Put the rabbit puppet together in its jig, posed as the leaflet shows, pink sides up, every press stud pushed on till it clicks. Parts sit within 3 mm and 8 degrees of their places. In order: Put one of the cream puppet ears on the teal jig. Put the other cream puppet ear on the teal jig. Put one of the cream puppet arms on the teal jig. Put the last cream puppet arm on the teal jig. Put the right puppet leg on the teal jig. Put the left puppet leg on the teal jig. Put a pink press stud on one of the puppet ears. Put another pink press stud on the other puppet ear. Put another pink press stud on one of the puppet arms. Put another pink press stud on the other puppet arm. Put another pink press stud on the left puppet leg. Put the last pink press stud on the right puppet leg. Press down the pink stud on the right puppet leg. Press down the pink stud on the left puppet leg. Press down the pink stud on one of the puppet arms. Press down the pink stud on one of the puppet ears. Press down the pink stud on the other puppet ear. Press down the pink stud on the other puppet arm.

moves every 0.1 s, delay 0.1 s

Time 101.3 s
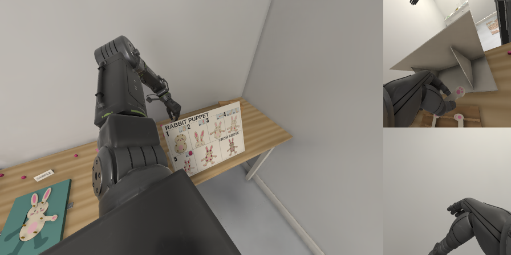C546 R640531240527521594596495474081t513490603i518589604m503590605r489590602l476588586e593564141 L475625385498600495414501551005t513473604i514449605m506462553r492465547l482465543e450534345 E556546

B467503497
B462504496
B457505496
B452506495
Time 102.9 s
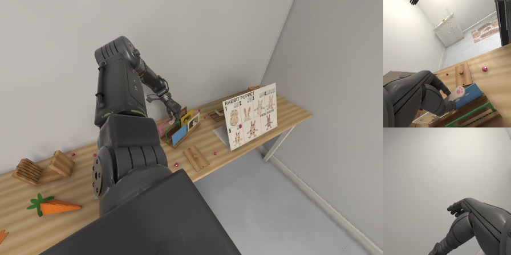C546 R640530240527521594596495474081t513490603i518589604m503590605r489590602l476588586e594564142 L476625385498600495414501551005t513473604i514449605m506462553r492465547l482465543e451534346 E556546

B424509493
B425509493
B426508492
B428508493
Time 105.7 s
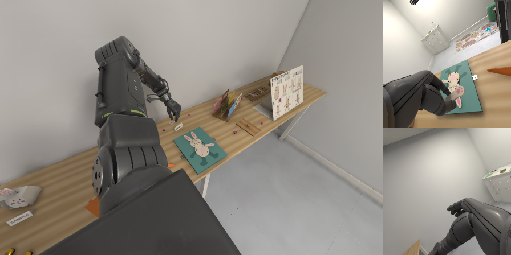C546 R640530240527521594596495474081t513490603i518589604m503590605r489590602l476588586e594564142 L476625385498600495414501551005t514473604i514449605m506462553r492464547l482465543e451534346 E556546

Le474516493
Le474518492
Le477519493
Le480520494
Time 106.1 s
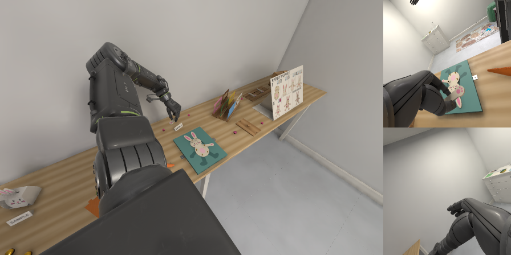C546 R640530240527521594596495474081t513490603i518589604m503590605r489590602l476588586e594564142 L476625385498600495414501551005t514473604i514449605m506462553r492464547l482465543e443539344 E556546

hold
hold
hold
hold
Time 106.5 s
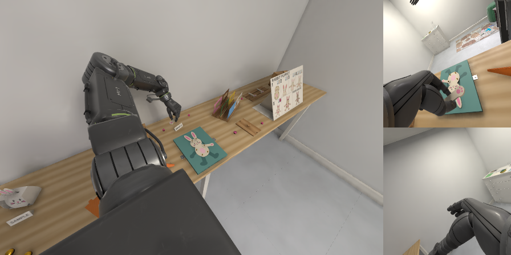C546 R640530240527521594596495474081t513490603i518589604m503590605r489590602l476588586e595564142 L476625385498600495414501551005t514473604i514449605m506462553r492464547l482465543e438543342 E556546

hold
L505504493
L511510486500501500500
L520519477500502500500
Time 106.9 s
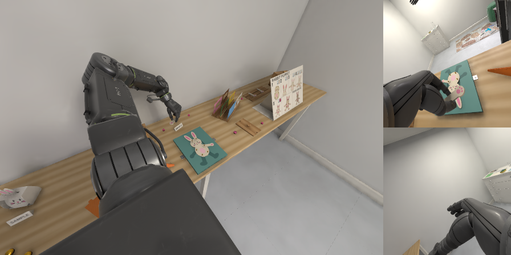C546 R640530240527521594596495474081t513490603i518589604m503590605r489590602l476588586e595564142 L476626384498600495414501551005t514473604i514449605m506462553r492464547l482465543e438543342 E556546

L528526469500503500500t501484494
L535532463500503500500
L538535459500503500500
L540536457500503500500
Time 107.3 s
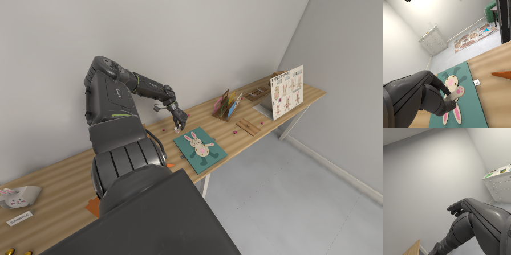C546 R640530240527521594596495473081t513490603i518589604m503590605r489590602l476588586e595564142 L486635375497600495416500554005t514473604i514449605m506462553r492464547l482465543e438545343 E556546

L540537457501503499500
L537534461501503499500
L532529466501503499500
L524520475
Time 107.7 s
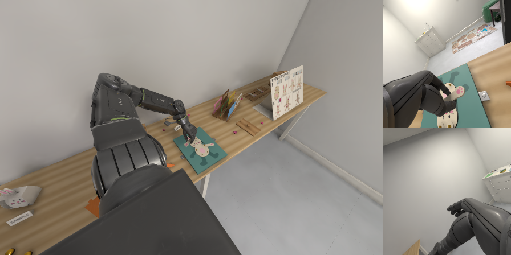C546 R640530240527521594596495474081t513490603i518589604m503590605r489590602l476588586e594564142 L498647362497600495418500557005t514473604i514449605m506462553r492464547l482465543e437557342 E556546

L516513483
L509507490500501500500
L505504494
L502502497
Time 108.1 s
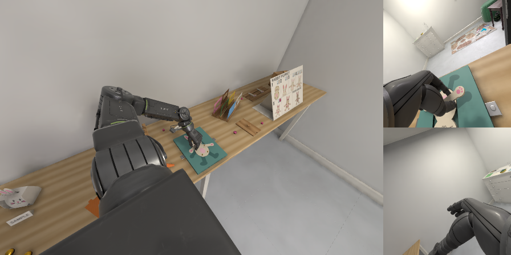C546 R640530240527521594596495474081t513490603i518589604m503590605r489590602l476588586e594564142 L503651356497600496418500558004t514473604i514449605m506462553r492464547l482465543e436566341 E556546

hold
hold
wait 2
L499505499500499500500
L499511499500498500500
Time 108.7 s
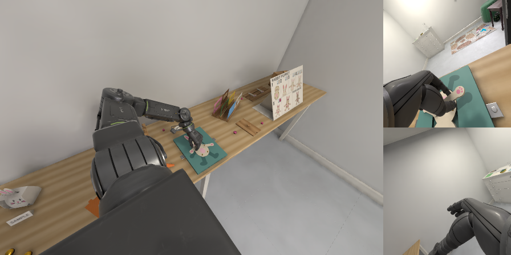C546 R640530240527521594596495474081t513490603i518589604m503590605r489590602l476588586e594564142 L504652356497600496419500558004t514473604i514449605m506462553r492464547l482465543e436567341 E556546

L499516499
L500517498500498500500
L500515499501498500500
L500511499
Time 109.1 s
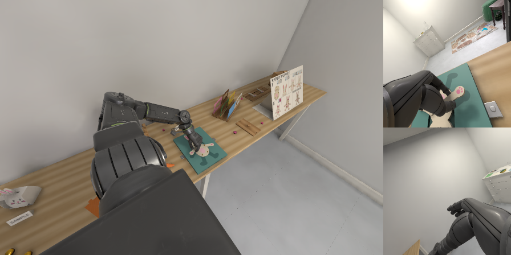C546 R640530240527521594596495474081t513490603i518589604m503590605r489590602l476588586e594564142 L504656356497600495418500557004t514473604i514449605m506462553r492464547l482465543e437571340 E556546

L500507500
L500504500
L500502499
L500501498
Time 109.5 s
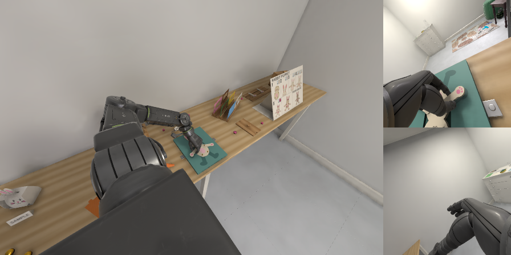C546 R640530240527521594596495474081t513490603i518589604m503590605r489590602l476588586e594564142 L504659356497600496417500556004t514473604i514449605m506462553r492464547l482465543e437574339 E556546

L499500498
L498500498
L498500500
hold
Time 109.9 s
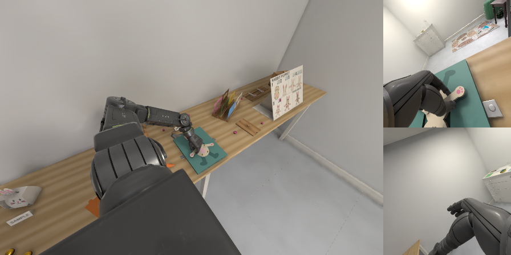C546 R640530240527521594596495474081t513490603i518589604m503590605r489590602l476588586e594564142 L504660356497600496417500556005t514473604i514449605m506462553r492464547l482465543e437574339 E556546

hold
L500500500
L500501499
hold
